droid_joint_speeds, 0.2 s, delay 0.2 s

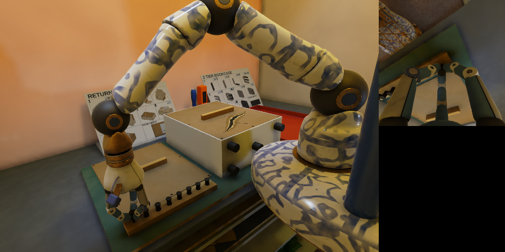R joints -44 49 28 90 -28 48 55, 298 459 58, 0 0 -100, 88 47 0, 7, tips 0 -11 145, 10 5 145, -10 6 145. Torso joints 584. Base. Camera -130 567 434, 76 -54 -35, -60 -80 -7

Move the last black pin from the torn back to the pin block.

[-0.02, 0.05, -0.03, -0.01, -0.02, -0.05, 0.01, 1.00, 0.000, 0.000, 0.000, 0.000, 0.000, 0.000, 0.000, 0.000, 0.000, 0.000, 0.000, 0.000, 0.00]
